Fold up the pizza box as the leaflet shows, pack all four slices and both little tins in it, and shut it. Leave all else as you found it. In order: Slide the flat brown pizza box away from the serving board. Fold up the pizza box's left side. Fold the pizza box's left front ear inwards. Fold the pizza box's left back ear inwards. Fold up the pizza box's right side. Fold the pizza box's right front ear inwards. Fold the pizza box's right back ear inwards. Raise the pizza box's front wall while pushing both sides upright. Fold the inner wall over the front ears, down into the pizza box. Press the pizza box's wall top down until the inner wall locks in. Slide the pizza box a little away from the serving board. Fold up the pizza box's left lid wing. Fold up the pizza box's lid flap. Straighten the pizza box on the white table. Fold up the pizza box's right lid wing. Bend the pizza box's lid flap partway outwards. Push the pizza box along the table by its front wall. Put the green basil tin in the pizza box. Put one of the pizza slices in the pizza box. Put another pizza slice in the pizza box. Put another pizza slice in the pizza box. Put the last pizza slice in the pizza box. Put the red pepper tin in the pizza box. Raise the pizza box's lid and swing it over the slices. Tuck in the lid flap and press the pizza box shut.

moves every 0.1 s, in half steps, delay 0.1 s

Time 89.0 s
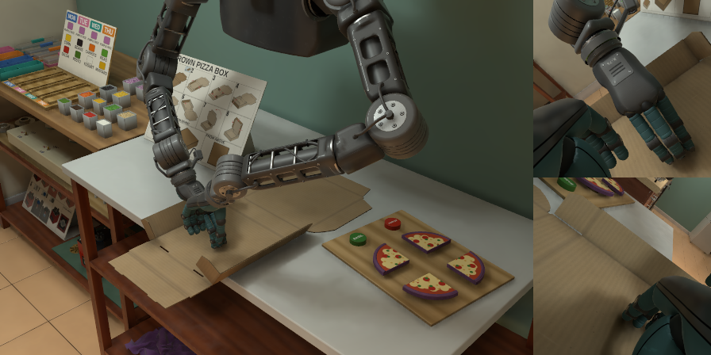C529 R462731596501600498570498428096t515492623i521604625m504605625r487605621e423656695 L469710566499600500569500427049t515485624i521421625m504421625r488421622e561627527

L608500518
L610502518
L608504520
L602512526
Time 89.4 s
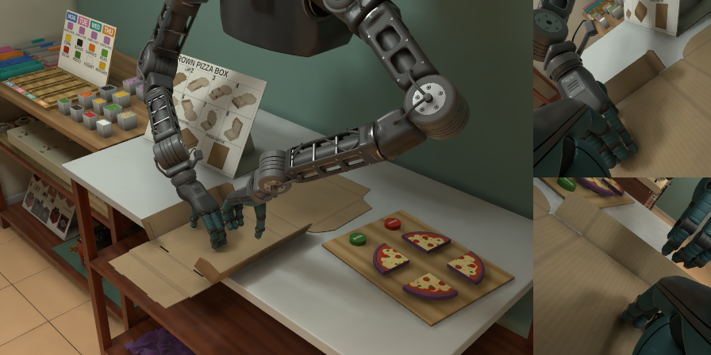C529 R462731596501600498569498428096t515492623i521604625m504604625r487605621e423656695 L492710570499600500569500427049t515485624i521421625m504421625r488421622e578618528

L594524536
L582540550
Rm500493502 L572550562
L564552568
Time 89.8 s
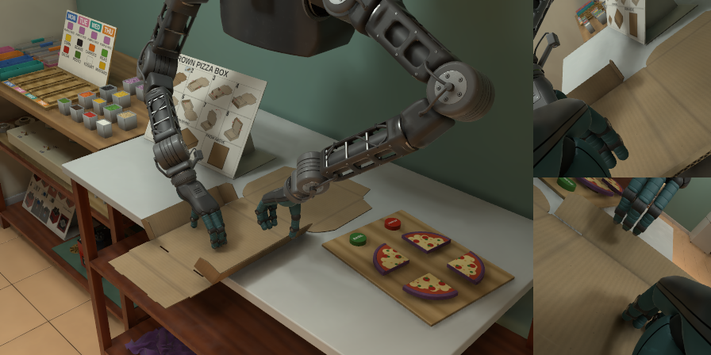C529 R462731596501600498569498428096t515492623i521604625m504604625r487605621e423656695 L511717578499600500569500427049t515485624i521421625m504421625r488421622e589612531

L556548568
L528536570
Rt501502500 L498522570
L472506566
